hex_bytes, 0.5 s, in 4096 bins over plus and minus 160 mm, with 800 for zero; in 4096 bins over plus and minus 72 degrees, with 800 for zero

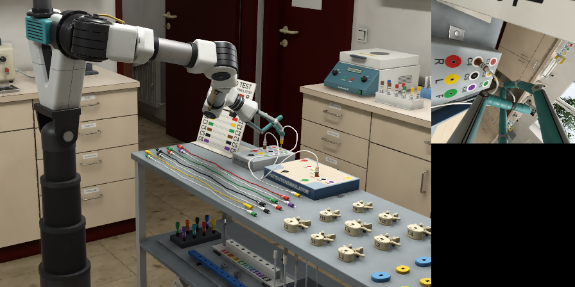R 246 665 2371, 76 60 25, 57 -80 20, 33, tips 0 53 154, 7 4 198, -7 4 199. Base. Camera 763, 0 28 96, 100 -2 0

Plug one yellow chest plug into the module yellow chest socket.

81077B83B7DC7F07EAE59800800800800800800800800800800800800
